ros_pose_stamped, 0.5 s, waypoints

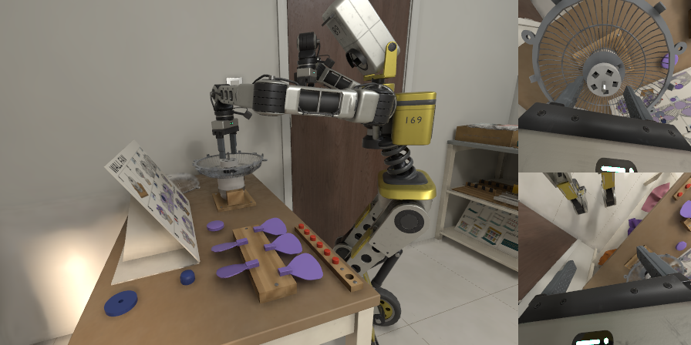R 275 48 343, 0 0 -100, 0 100 0, 110. L 527 227 189, 0 0 -100, -1 100 0, 73. Base. Camera 54 1016 371, 39 -88 -28, -92 -39 -6
right_pose: {position: {x: 0.2752, y: 0.0483, z: 0.3428}, orientation: {x: 0.000, y: -1.000, z: 0.000, w: 0.000}}
right_gripper: {position: 0.1100}
left_pose: {position: {x: 0.5273, y: 0.2268, z: 0.1894}, orientation: {x: 0.006, y: -1.000, z: 0.001, w: 0.000}}
left_gripper: {position: 0.0726}
base: {forward: 0.0000, left: 0.0000, turn_left: 0.000}

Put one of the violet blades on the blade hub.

left_pose: {position: {x: 0.4803, y: 0.2977, z: 0.2200}, orientation: {x: 0.100, y: -0.995, z: 0.003, w: 0.008}}
